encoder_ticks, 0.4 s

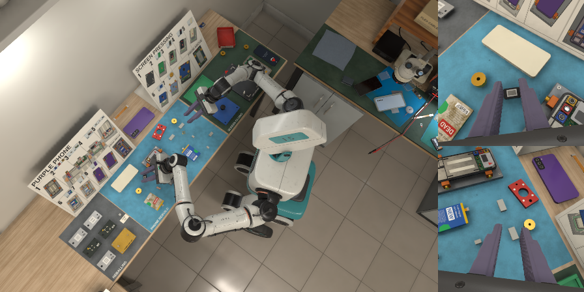R joints 64 38 -43 118 -111 90 21, 500 -85 887, 44 43 -79, 70 -72 0, 29. L joints 108 37 -114 103 -119 78 100, 599 243 817, 57 30 -77, 47 -88 0, 26. Torso joints 192. Base. Camera 273 526 2499, 3 -31 -95, -94 -32 8
2776,2477,1558,3393,782,3077,2286,29,3279,2468,756,3225,690,2941,3187,26,192,0,0,2048

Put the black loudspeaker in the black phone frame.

2777,2477,1558,3393,782,3077,2286,29,3350,2569,772,3373,710,2898,3063,15,192,0,0,2048
